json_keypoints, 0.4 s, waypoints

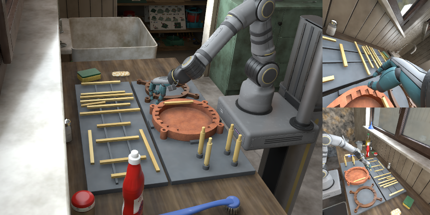R 478 4 115, 16 -8 -98, 55 -82 16, 7, tips 12 25 105, 13 54 105, 5 36 62. Base. Camera 793 1138 779, -25 -82 -51, -97 25 6
{"arm": {"points": [458.6, 13.4, 233.4, 470.9, 14.9, 113.3, 485.8, -7.6, 117.6], "thumb": [12.5, 25.1, 104.7], "index": [12.7, 53.8, 105.1], "middle": [4.9, 36.5, 62.4]}, "base": [0.0, 0.0, 0.000]}

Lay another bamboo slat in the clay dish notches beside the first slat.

{"arm": {"points": [612.8, 65.0, 225.2, 615.1, 81.6, 105.6, 639.4, 69.4, 107.5], "thumb": [13.2, 25.3, 104.7], "index": [12.6, 53.5, 105.0], "middle": [4.9, 36.6, 62.6]}, "base": [-0.1, 0.0, 0.000]}
